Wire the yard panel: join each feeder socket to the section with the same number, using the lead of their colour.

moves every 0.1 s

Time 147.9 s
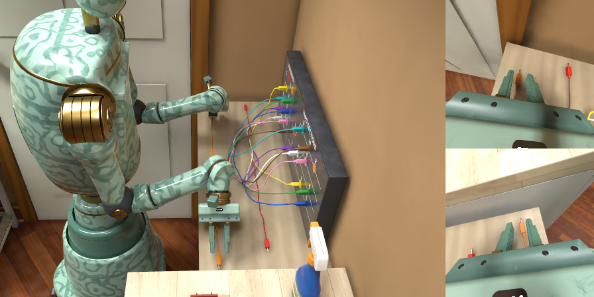C540 R509744425504570429400500494027e438724453 L500744592495571571600500507027e432723556

hold
hold
R500500500
hold
R500502500500500500495 L500501501500500500495
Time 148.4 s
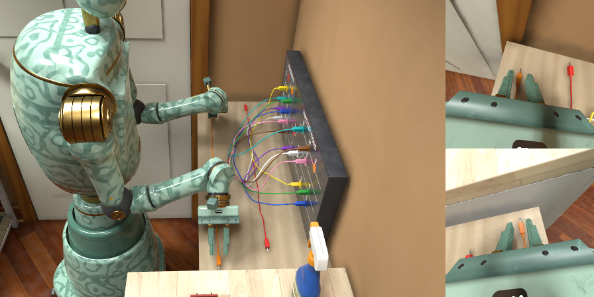C540 R509744425504571429400500493027e438725452 L500745592496571571600500506027e432723556

R500507499 L501507502500501500500
R500512499 L501512503
R500515499 L501515503500501500500
R500515500 L501514502
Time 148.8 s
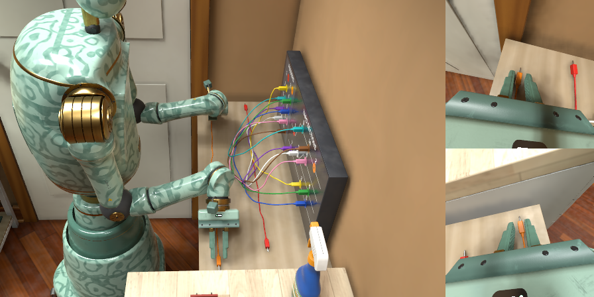C540 R509749425504570429400500494022e437725451 L500749593496570571600500505022e431724559

R500512500 L500511501
R499507500 L500507500
R499503500
hold
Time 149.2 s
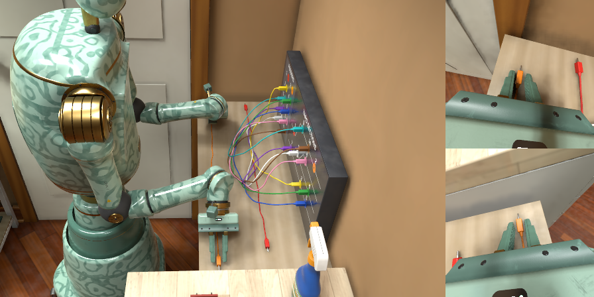C540 R509752425505570429400500493021e437725450 L500752593497570571600500505022e431724560

R500501500501500500500
R500501500501500500478 L500501500499500501478
hold
hold
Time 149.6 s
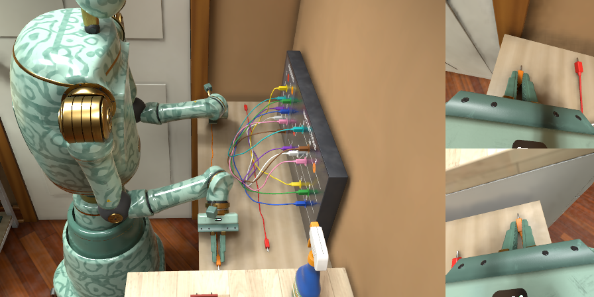C540 R508752425505571429400500493011e436725450 L501752593496571571600500505011e431724560

L499501500500500500500
hold
hold
R502491501 L501491499
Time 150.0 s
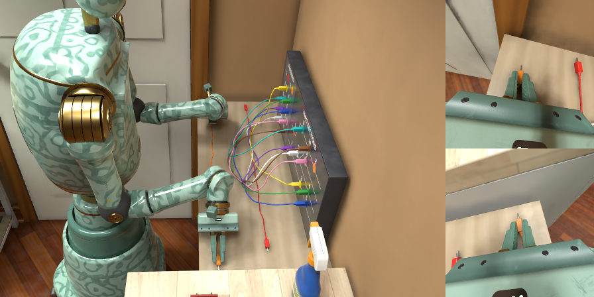C540 R508752425504571429400500493011e436725450 L500752593497571571600500505011e431724560

R504481502500499499500 L504479498500502500500
R510471505499492497500 L511468496501508496500
R515467509498485494500 L515464493502515493500e497501514
R520466513497478491500 L520464490503522492500
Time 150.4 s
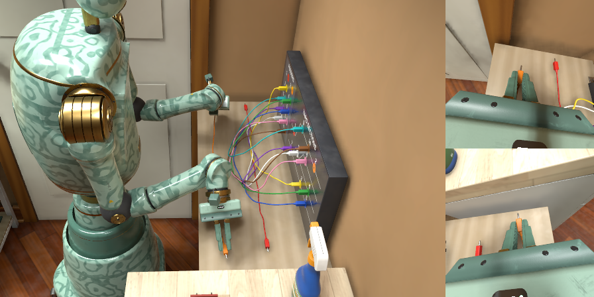C540 R514740428519569430402506479011e438725449 L506739590512569571599493489011e431724561

R523468515497474491500e502500461 L523465487503526492500
R525471516496472492500 L525467486504528493500
R528471518495471493500 L528467484504528494500
R529472520495471495500 L529468482505529496500
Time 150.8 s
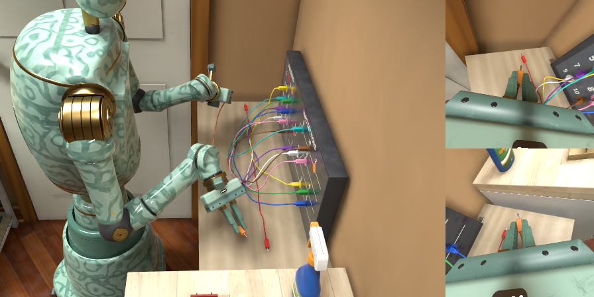C540 R525727435553561441420512441011e440724433 L516725584546562563586486451011e431723574

R530472522495471497500 L530467481505529497500
R530472523495470499500 L531468479505529499500
R530473525495470501500 L531469477505529501500
R530474526495471503500 L532471475504529504500
